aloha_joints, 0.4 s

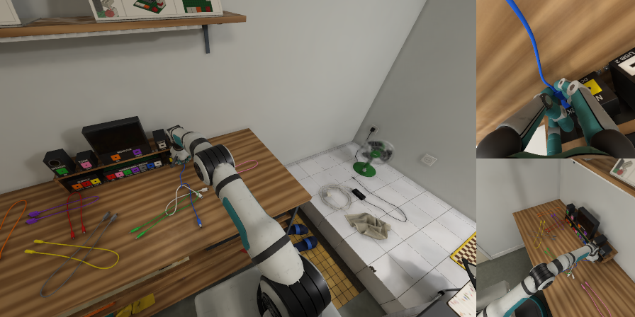R joints -10 66 47 -4 50 12, 853 131 44, 30 0 -95, 95 1 30, 26, tips 0 28 100, 10 -5 148, 14 11 151, -13 10 151, -11 -5 148. Torso joints 631. Base. Camera 20 154 783, 67 -30 -68, -41 -91 0
[-0.179, 1.154, 0.814, -0.067, 0.869, 0.207, 0.16, 0.000, 0.028, 0.100, 0.010, -0.005, 0.148, 0.014, 0.011, 0.151, -0.013, 0.010, 0.151, -0.011, -0.005, 0.148, 0.631, 0.000, 0.000, 0.000]

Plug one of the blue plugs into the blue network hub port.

[-0.178, 1.182, 0.760, -0.065, 0.894, 0.203, 0.07, 0.000, 0.028, 0.100, 0.007, -0.003, 0.147, 0.000, 0.006, 0.146, 0.000, 0.006, 0.146, -0.007, -0.002, 0.146, 0.631, 0.000, 0.000, 0.000]
